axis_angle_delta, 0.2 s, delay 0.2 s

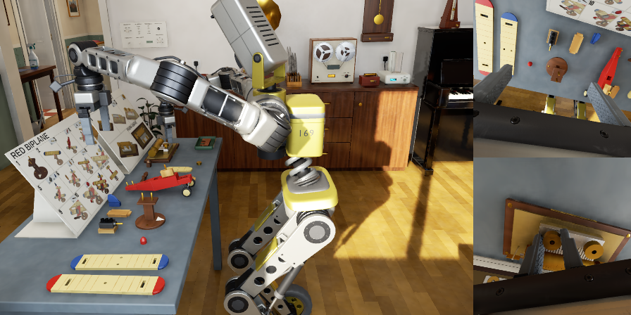R 473 -446 57, 1 -1 -100, -45 90 -1, 24. L 511 214 305, 0 0 -100, 0 -100 0, 110. Base. Camera 98 1184 612, 4 -93 -37, -100 -3 -3

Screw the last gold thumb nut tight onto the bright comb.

right position: -0.1 0.0 0.0; rotation: 0.23 0.40 -0.89 1.1; gripper: 4.4
left position: 0.0 0.0 0.0
base: 0.0 0.0 0.0
